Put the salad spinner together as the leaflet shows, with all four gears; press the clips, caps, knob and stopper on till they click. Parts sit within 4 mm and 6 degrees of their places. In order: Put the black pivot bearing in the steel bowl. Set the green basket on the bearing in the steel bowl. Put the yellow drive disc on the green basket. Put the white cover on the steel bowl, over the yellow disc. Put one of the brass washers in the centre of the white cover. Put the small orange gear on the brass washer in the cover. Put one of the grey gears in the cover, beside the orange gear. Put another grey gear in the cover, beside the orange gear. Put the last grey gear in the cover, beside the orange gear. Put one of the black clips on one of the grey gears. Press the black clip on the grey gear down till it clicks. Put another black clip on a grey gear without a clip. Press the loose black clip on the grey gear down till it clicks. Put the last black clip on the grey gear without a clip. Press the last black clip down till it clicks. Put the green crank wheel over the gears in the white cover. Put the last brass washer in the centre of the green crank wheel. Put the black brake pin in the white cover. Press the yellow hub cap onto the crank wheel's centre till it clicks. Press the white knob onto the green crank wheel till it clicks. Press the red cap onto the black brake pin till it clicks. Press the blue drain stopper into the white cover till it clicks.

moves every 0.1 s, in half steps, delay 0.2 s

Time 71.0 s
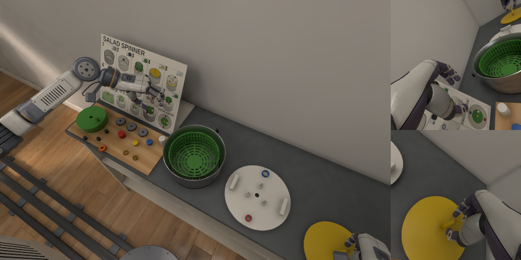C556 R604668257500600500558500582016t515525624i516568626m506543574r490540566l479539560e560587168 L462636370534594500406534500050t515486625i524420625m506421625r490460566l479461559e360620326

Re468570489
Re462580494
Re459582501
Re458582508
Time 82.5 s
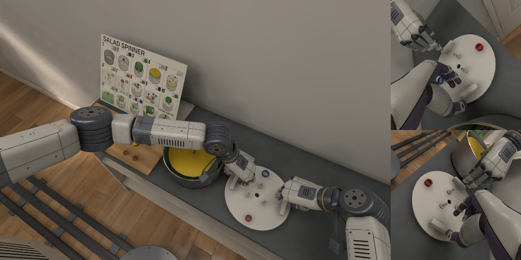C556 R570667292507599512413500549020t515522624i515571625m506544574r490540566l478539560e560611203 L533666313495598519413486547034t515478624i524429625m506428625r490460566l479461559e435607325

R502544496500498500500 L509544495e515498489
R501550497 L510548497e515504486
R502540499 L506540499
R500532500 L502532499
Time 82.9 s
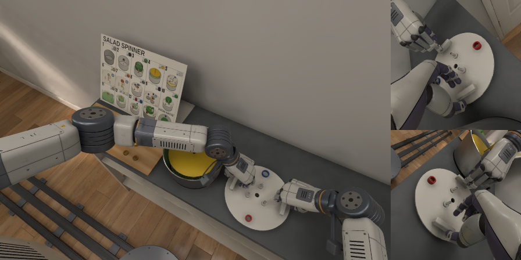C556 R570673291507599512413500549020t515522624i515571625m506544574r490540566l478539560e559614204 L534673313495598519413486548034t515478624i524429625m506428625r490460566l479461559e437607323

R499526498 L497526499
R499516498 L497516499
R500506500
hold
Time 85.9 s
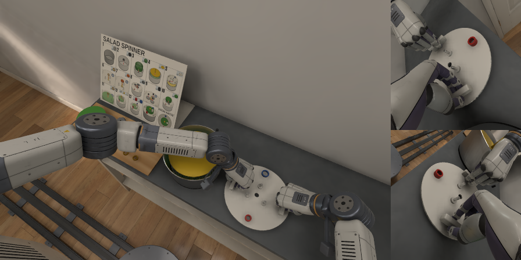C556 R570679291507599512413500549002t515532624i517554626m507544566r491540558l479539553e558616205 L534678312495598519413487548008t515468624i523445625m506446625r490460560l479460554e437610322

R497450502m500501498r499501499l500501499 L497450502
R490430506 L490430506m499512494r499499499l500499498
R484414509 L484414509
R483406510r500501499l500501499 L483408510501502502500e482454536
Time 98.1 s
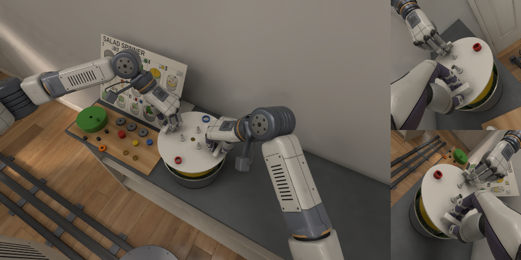C556 R517636323503600505413500550008t515535624i523558625m506558625r490543556l478542551e554612236 L479636346506600496414507550008t516466623i523443625m507443625r490458556l478458551e379599343

R502514499 L500514500
R502510499
hold
hold
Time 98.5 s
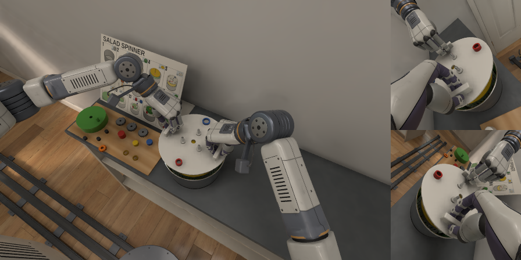C556 R517639323502600504413500550008t515535624i523558625m506558625r490543556l478542551e554613236 L479638346506600495414507551008t516466623i523443625m507443625r490458556l478458551e379600343

hold
R502520499 L499518498
R502538499 L499538498500498500500
R503550501 L502550499
R504548500502498499500 L503546501
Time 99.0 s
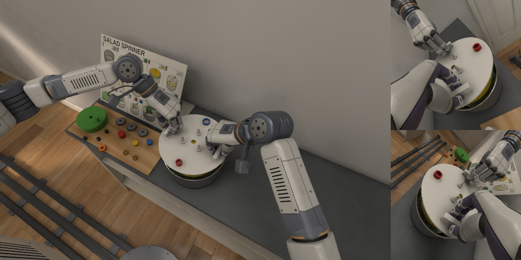C556 R517641323502600504413500550008t515535624i523558625m506558625r490543556l478542551e553614235 L479641346506600496414507550008t516466623i523443625m507443625r490458556l478458551e379601342

R503532498 L500530500
R502514499500500500500
R502502499
L500500500
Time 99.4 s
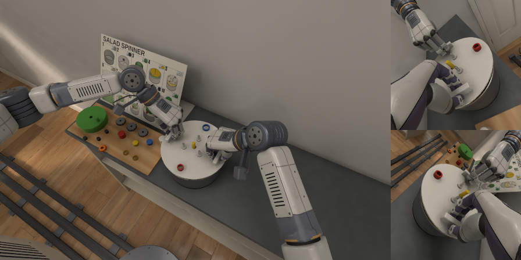C556 R517649323503600505413500549008t515535624i523558625m506558625r490543556l478542551e552616234 L479648346506600495414507550008t516466623i523443625m507443625r490458556l478458551e379604341

L500500500
hold
R502504499 L500502500
R502506499 L500506500
R500510500 L498510501e497498499
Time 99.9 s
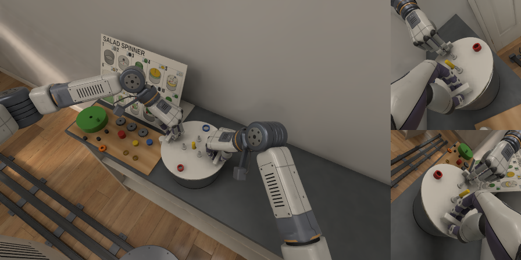C556 R517649323503600505413500549008t515535624i523558625m506558625r490543556l478542551e552617234 L479648346506600496414507550008t516466623i523443625m507443625r490458556l478458551e379604341

R500510500 L498510501e497498499
R500510500 L498508501e497500499
R502510499 L499510498e499504498
R502510499 L500510500e499504498
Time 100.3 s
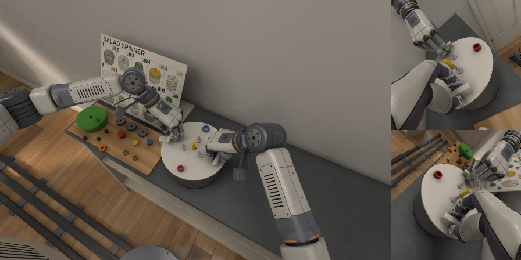C556 R517651323503600505413500549008t515535624i523558625m506558625r490543556l478542551e552617234 L479650346506600495414507550008t516466623i523443625m507443625r490458556l478458551e379604341

R502508499t502520493 L500508500e499502498
R501508497 L500506500
hold
hold
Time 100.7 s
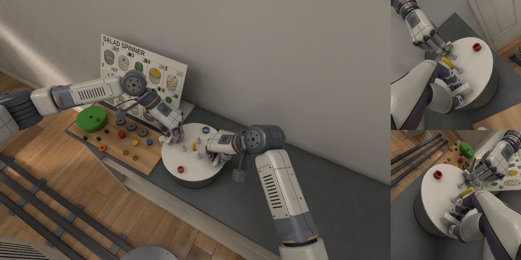C556 R517652323503600505413500549008t515535624i523558625m506558625r490543556l478542551e551618233 L479652346506600495414507550008t516466623i523443625m507443625r490458556l478458551e379605341

hold
R502496499 L498496501
R500488500 L498488501
R500480500498502501500 L499480503498500501500
R502478499 L501478502
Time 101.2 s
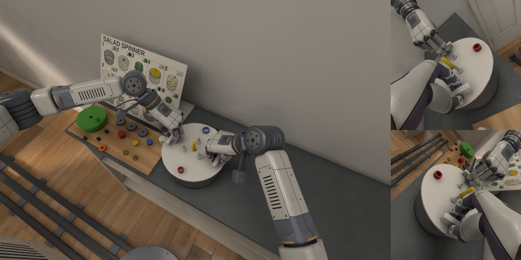C556 R517652323503600505413500549008t515535624i523558625m506558625r490543556l478542551e552617233 L479652346506600495414507550008t516466623i523443625m507443625r490458556l478458551e379605341

R502486499 L500486500
hold
hold
hold
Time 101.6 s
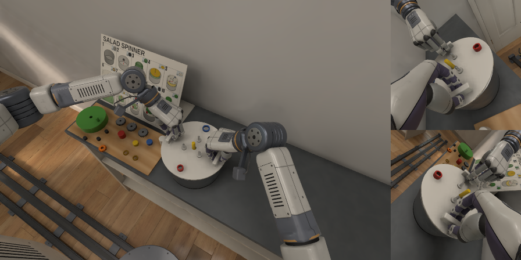C556 R517649323502600504413500550008t515535624i523558625m506558625r490543556l478542551e552617234 L479649346505600495414507550008t516466623i523443625m507443625r490458556l478458551e380604341

R502502499 L500500500
R502506499 L500504500
R502510499 L499508498
R502510499 L499510498
R502510499 L498510501
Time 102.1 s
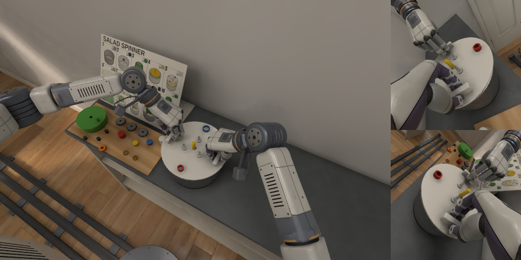C556 R517650323502600504413500550008t515535624i523558625m506558625r490543556l478542551e552617234 L480650346505600495414507550008t516466623i523443625m507443625r490458556l478458551e380604341

R500510500 L498510501
R500510500 L498510501
R502508499 L500508500
hold
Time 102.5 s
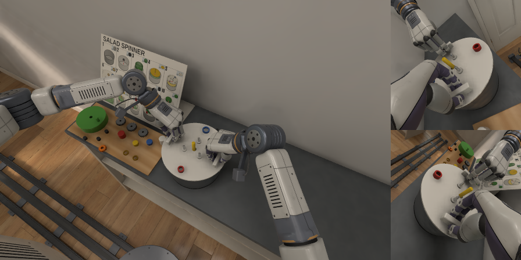C556 R517652323502600504413500550008t515535624i523558625m506558625r490543556l478542551e551618234 L479652346505600495414507550008t516466623i523443625m507443625r490458556l478458551e380605341

hold
Rt501510497i499494498m500493497 L500504500t501491497i499505498m499505498
Rt500499500i500499500m500499500 Lt501500500i500501500m500501500
Rt500498500i500502500m500502500 Lt500502500i500498500m500498500
Rt500496500i500504500m500504500 Lt500504500i500496500m500496500
Rt500492500i500509500m500509500r500499502l500499501 Lt500507500i500491499m500491499r500501502l500501501
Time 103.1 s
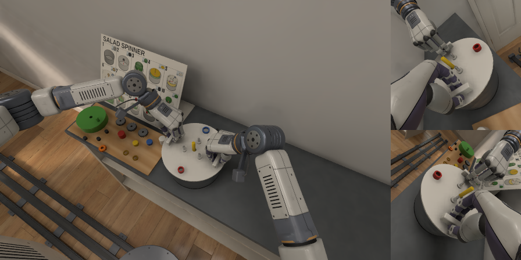C556 R517652323503600504413500550010t515534624i524559626m506559626r490543556l478542551e551618233 L479652346506600495414507550010t516467623i523442626m507442625r490458556l478458551e380605341

R500502500t500493500i500509499m500509499r500496503l501498505 L500500500t499509501i500491500m500491500l500502504
Rt500496500i500506500m500505500r500498506l500499504 Lt499510501i500494500m499495500r500501506l500501503
Rm500501500r500499504l501498504 Lt499508501i500499500r500501504l501501505
Ri500499500m500499500r500500503l501499504 Lt499507501
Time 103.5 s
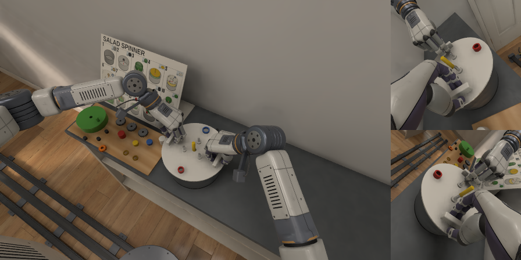C556 R518653323502600504413500550026t515526624i523568625m506568625r490540558l478540554e551618233 L479653346505600495414507550025t516473623i523433625m507433625r490459558l478460554e380605341

Ri500499500r500500502l501499504 Lr500500502l501501504
Rr500500502 Lt500497500r500500502l500500502
Rr500500502 Lt500494500r500500502l500500502
Rr500500502l500500501 Lt500494500r500500502
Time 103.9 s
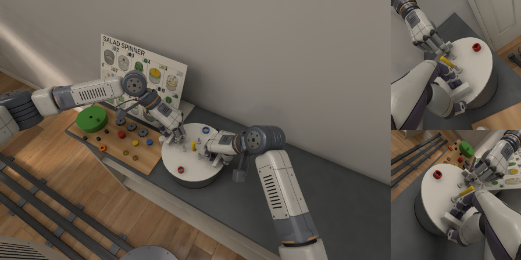C556 R517653323502600504413500550027t515526624i523567625m506568625r490540563l479539558e551618233 L479653346505600495414507550032t515480624i523433625m506433625r490460563l479461558e380605341

Rr500500502 L500496500t500495500r500500502
L500474500t500496500
L502452499
L502458499t500499500
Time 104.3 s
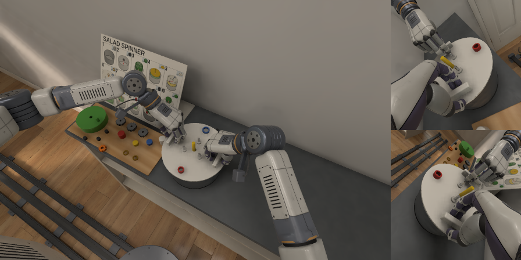C556 R517653323502600504413500550026t515526624i523567625m506568625r491540565l479539560e551618233 L479652346505600495414507550027t515475625i523433625m506433625r490460566l479461560e379605341

L500482500t500501500
hold
hold
hold
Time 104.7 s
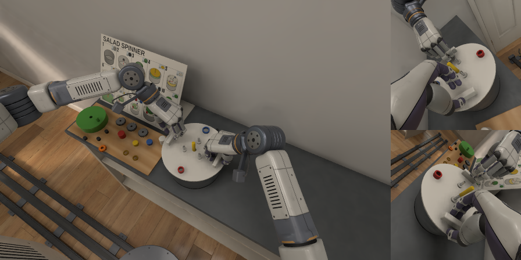C556 R517653323502600504413500550026t515526624i523567625m506568625r491540566l479539560e551618233 L479646346505600495414507550025t515473624i523433625m506433625r490460566l479461560e379603342

Lt500502500i500498501m500501500
Ri501500501 Lt500509502i499488503m499508496
Lt500523502i496475502m499521477
Lt500532499i494469498m500522462
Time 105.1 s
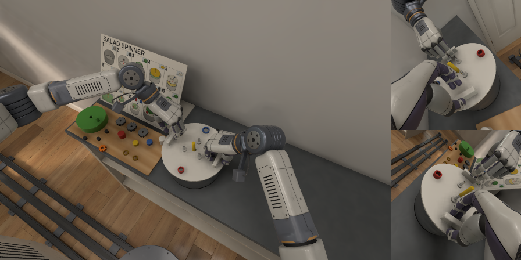C556 R517653323502600504413500550026t515526624i524567625m506568625r491540566l479539560e551618233 L479646346505600495414507550029t515476625i523429627m506435624r490460566l479461560e379603342

Ri500501500 Lt500529497i494475496m501512460
Li495486496m501504477
hold
Lm500500495
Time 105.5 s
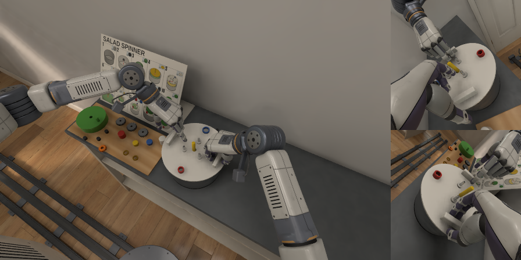C556 R517653323502600504413500550026t515526624i524567626m506568625r491540566l479539560e551618233 L479646346505600495414507550069t515510623i516395624m506457579r490460566l479461560e379603342

hold
Ri500501500
hold
R500498500 L497498499t500489502i500510502
